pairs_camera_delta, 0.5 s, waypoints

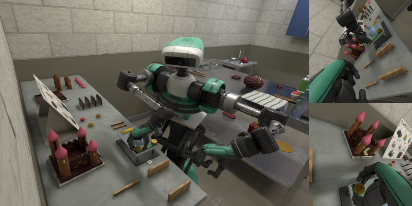R -75 212 836, -8 89 45, -99 -12 5, 31, tips 15 25 124, 24 71 125, 6 71 125, -10 40 65, -21 39 59. L 164 234 611, -41 89 19, 79 45 -41, 16, tips 17 -26 107, 17 -69 108, 6 -44 74, -10 -40 66, -21 -39 60. Base. Camera 658, 7 -89 -45

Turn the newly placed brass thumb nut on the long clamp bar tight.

R: position x=-1 y=+0 z=+2 rotation rx=+1.5 ry=-16.9 rz=-8.3 grip=+5 thumb thumb_x=+0 thumb_y=-4 thumb_z=+0 index index_x=+0 index_y=+2 index_z=+0 middle middle_x=+0 middle_y=+1 middle_z=+0 ring ring_x=+0 ring_y=+0 ring_z=+1 little little_x=+0 little_y=+0 little_z=+1 | L: grip=-1 thumb thumb_x=+0 thumb_y=+1 thumb_z=+0 index index_x=+0 index_y=+0 index_z=+0 middle middle_x=+0 middle_y=+0 middle_z=+0 ring ring_x=+0 ring_y=+0 ring_z=+0 little little_x=+0 little_y=+0 little_z=-1
